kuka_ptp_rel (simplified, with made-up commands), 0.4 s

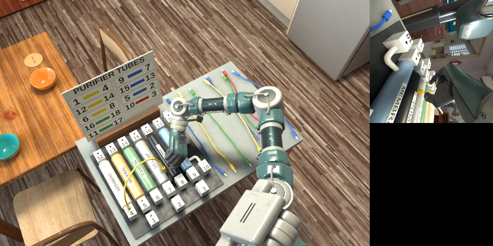R joints 75 69 -97 88 -33 77 25, 445 -231 888, 28 59 -76, -80 58 16, 13, tips 15 27 124, 15 67 125, 6 44 74, -10 40 66, -21 39 60. Torso joints 689. Base. Camera 131 190 2092, 25 -43 -87, -87 -49 -1

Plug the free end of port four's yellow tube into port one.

PTP_REL {A1 -0.64, A2 -0.48, A3 -0.04, A4 -0.58, A5 -0.06, A6 -0.85, A7 -0.05}
GRIP(12.8)
SET_thumb({thumb_x 0.0, thumb_y 1.8, thumb_z 0.1})
